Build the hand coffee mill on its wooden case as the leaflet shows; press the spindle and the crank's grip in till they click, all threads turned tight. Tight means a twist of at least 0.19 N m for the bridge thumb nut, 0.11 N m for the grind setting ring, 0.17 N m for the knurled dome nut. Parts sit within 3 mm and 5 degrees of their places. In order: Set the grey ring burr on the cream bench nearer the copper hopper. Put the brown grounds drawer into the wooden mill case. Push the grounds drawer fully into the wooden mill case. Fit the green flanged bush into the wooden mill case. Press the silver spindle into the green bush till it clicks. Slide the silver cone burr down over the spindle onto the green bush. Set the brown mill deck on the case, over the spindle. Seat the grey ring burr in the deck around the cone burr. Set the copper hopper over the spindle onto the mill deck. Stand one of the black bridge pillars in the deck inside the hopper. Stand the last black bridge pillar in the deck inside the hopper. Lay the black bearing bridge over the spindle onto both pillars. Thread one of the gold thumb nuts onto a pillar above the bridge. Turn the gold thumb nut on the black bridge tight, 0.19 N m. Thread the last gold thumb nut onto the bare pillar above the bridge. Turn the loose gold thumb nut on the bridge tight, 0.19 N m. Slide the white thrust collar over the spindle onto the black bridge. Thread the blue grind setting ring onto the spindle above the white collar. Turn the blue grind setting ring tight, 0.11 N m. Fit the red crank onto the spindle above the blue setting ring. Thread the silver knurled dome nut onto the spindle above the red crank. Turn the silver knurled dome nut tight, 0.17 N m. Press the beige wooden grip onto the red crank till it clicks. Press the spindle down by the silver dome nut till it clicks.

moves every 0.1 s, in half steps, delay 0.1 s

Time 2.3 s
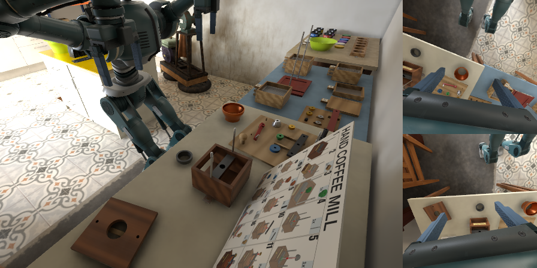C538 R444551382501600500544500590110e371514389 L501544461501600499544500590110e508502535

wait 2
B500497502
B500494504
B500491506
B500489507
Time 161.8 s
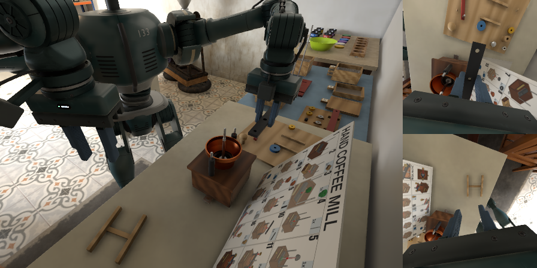C538 R451559313500600500401500511040e379521328 L532572355500600500580500440023e553519427

L416482450e466478436
L433490460
L453498473
L474502485
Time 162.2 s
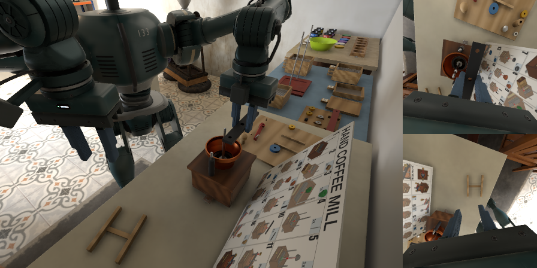C538 R451560313500600500401500511040e379521328 L517570346500600499581499441023e547516416

L487500492
L498500497
hold
hold
hold
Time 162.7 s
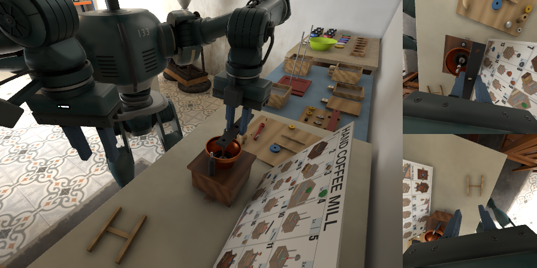C538 R451560313500600500401500510040e379521328 L516570345500600499581499441023e546516414

hold
L498500501
L495500504
L492500506
L490500507
L490502507
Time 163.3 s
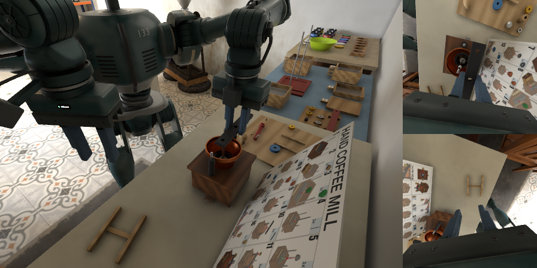C538 R451560313500600500401500511040e379521328 L515570346500600499581499441023e547516415

L492502506
L492502506
L490502507
L490502507
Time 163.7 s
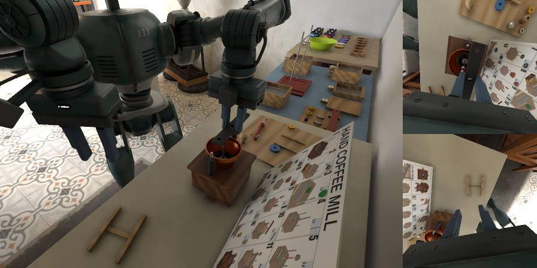C538 R451560313500600500401500511040e379521328 L513571347500600499581499441023e547516415

L493502508
L493502508
L492502506
L490500507
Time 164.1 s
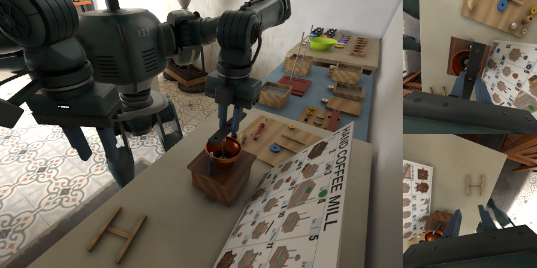C538 R451560313500600500401500511040e379521328 L511572349500600499581499441023e547516415

L490502507
L494504505
L497508502
L498510501
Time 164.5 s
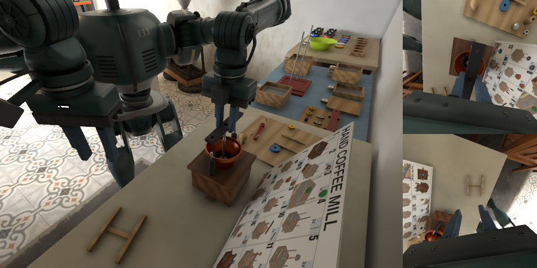C538 R451560313500600500401500511040e379521328 L509572350500600499581499441023e547516415

L500510500
L500510500
L500510500
L500510500
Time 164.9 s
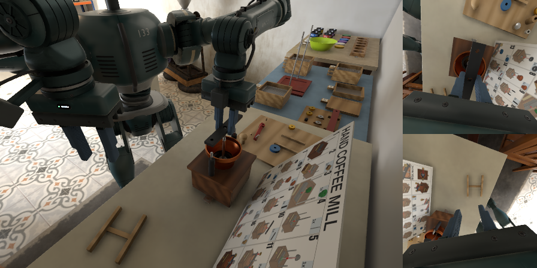C538 R451560313500600500401500511040e379521328 L509574350500600499581500441023e548517415

L500510500
L500510500e499498498
L500510500e499498498
L500510500e499500498
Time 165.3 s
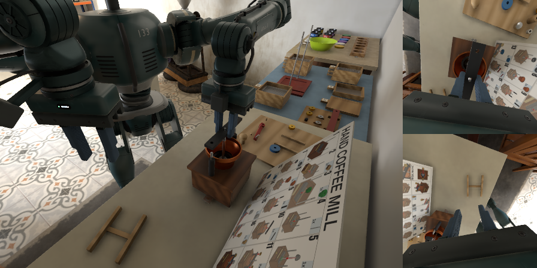C538 R451559313500600500401500510040e379521328 L510577350500600499581500441023e548517415

L500512500
L500510500
L500510500
L500510500
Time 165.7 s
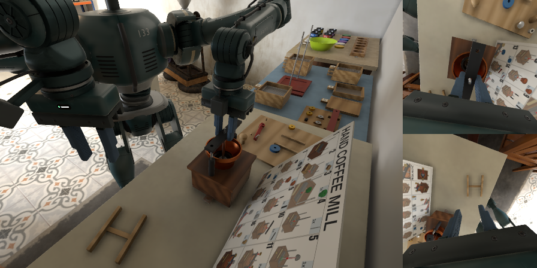C538 R451560313500600500401500511040e379521328 L509579350500600499581499441023e548518415

L500510500
L500510500
L500510500
L500510500
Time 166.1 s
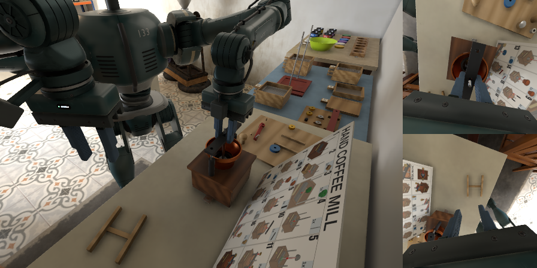C538 R451560313500600500401500511040e379521328 L509581350500600499581500441023e548519415

L500510500
L500510500
L500510500
L500510500
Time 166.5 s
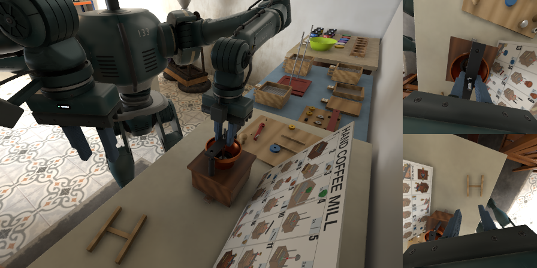C538 R451560313500600500401500511040e379521328 L509584350500600499581499441023e548520414

L500512500
L500510500
L500510500
L500510500
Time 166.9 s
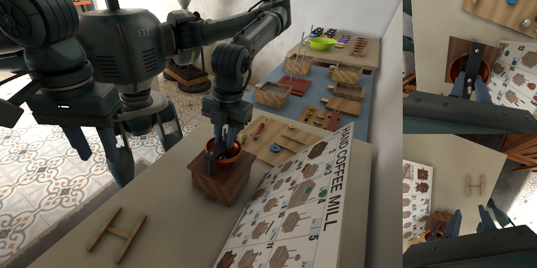C538 R451560313500600500401500511040e379521328 L510586350500600499581500441023e548521414

L500510500
L500510500
L500510500
L500508500
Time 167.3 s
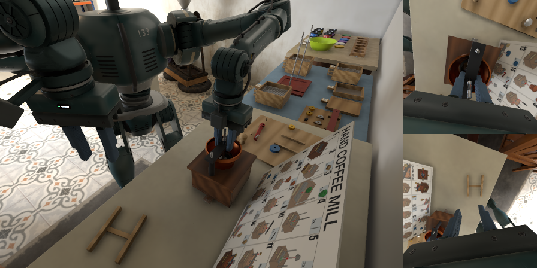C538 R451560313500600500401500511040e379521328 L510588350500600499581499441023e548522414

L500508500
L500500500
hold
hold
hold
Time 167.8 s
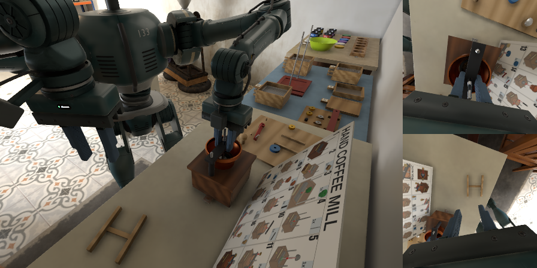C538 R451559313500600500401500511040e379521328 L509588350500600499581499441023e548522414

hold
hold
L500502500
L500504500
L500508500
L500512500
L500516500
L502500499
L500500500
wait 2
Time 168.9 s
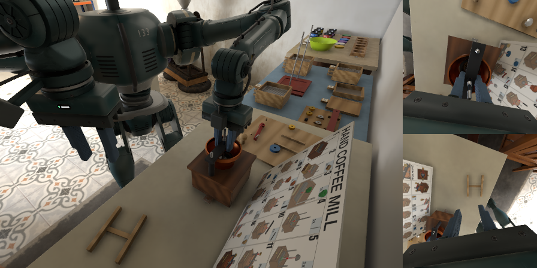C538 R451560313500600500401500511040e379521328 L509588350500600499581500441023e549523414

hold
hold
L500500500500500500510
hold
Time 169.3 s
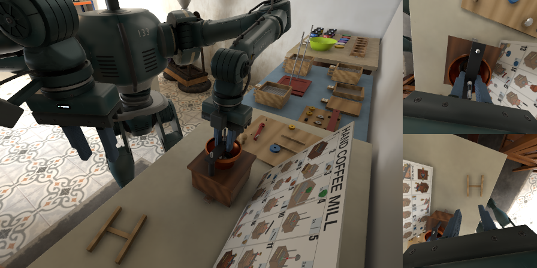C538 R451560313500600500401500511040e379521328 L509588350500600499581500441033e549522414

hold
hold
hold
L500482500
L500458500
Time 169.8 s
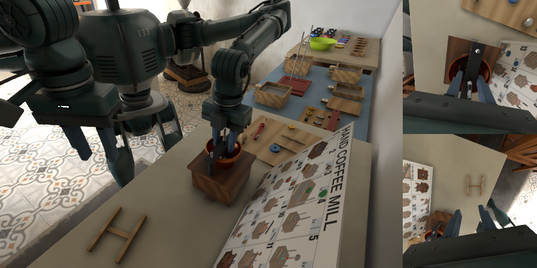C538 R451560313500600500401500511040e379521328 L509587350500600499581500441033e548522414

L500434500
L500424500
L504430502e492470506
L509446506500498500509e497474512
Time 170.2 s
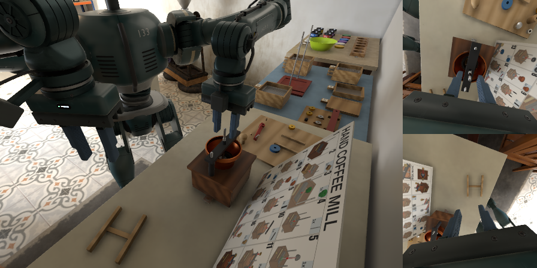C538 R451560313500600500401500511040e379521328 L510572350500600499581499441033e548517416

L528468524500488500500e511486532
L552486544500472500500
L575502562502450499500
L586512573502430499500
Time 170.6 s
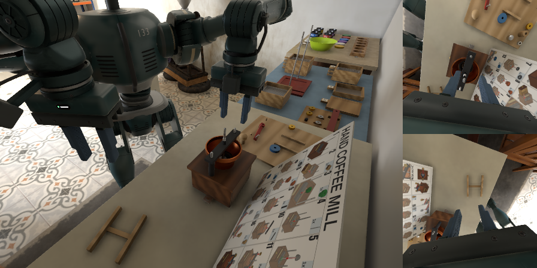C538 R451560313500600500401500511040e379521328 L522569360501600499593499464042e552516426

L590520578500416500500
L588524577500408500500e526526597
L586528573503404500500e519528593
L584530570502402499500e513534585
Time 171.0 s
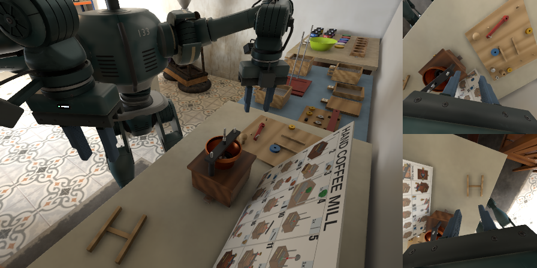C538 R451560313500600500401500510040e379521328 L538573374500600499598500521042e558522446

L582534569502402499500e509542580
L581534567502402499500e504542576
L580536568502402499500e499542573
L578538566502402499500
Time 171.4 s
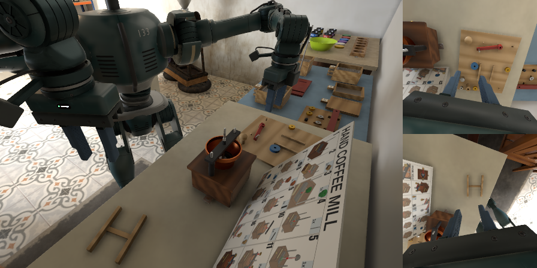C538 R451560313500600500401500511040e379521328 L555580388500600500561500579042e559531463

L578544566502402499500
L578550566502402499500
L578556566502404499500
L576562566500408500500
